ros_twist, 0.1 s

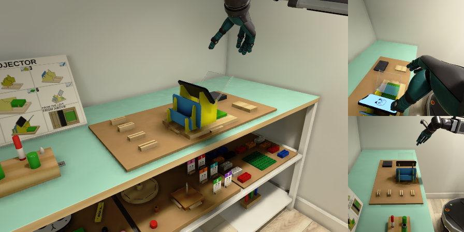R 595 -186 1064, 52 -18 -84, -49 -86 -12, 93, tips 15 -10 122, 21 104 119, 4 105 123, -13 105 119, -28 101 99. Base. Camera 351 541 1147, 48 -78 -39, -86 -51 -3

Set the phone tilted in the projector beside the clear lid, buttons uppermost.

finished: true
